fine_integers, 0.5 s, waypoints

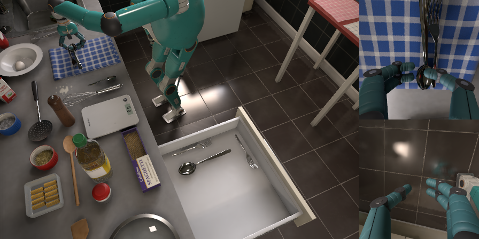R -102 -346 328, -19 -12 -97, 1 99 -13, 30, tips 0 -24 146, 12 22 147, -12 22 147. L 530 8 939, 2 7 -100, 98 -19 1, 16, tips 0 18 130, 12 -16 131, -12 -16 131. Base. Camera 620 1148 1832, -29 -46 -84, -84 54 0
-10182,-34576,32795,-261,-29469,1866,2961,0,-2423,14557,1151,2248,14677,-1152,2248,14677,52965,778,93918,-23987,-19699,-914,1619,0,1752,12985,1151,-1561,13066,-1151,-1593,13057,0,0,0

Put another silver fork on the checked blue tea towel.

-10178,-34579,32795,-261,-29470,1866,2998,0,-2460,14598,1151,2279,14685,-1151,2280,14685,51656,1344,99990,-23756,-20034,-780,3365,0,2887,12975,1151,-2838,13067,-1152,-2823,13058,-6,6,0
